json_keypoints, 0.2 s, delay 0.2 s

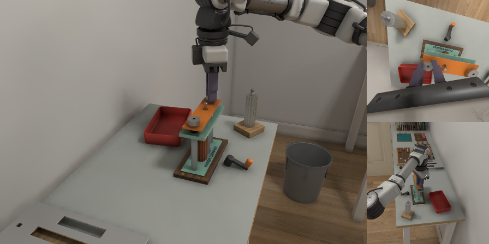R 741 120 148, 0 0 -100, -57 82 0, 23. Base. Camera 449 726 451, 46 -74 -49, -86 -51 -2
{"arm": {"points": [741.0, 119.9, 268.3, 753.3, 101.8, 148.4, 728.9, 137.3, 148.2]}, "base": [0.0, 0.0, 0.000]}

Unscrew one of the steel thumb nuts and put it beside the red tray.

{"arm": {"points": [741.2, 120.0, 268.2, 757.9, 99.3, 148.2, 724.3, 140.4, 148.2]}, "base": [0.0, -0.1, 0.000]}
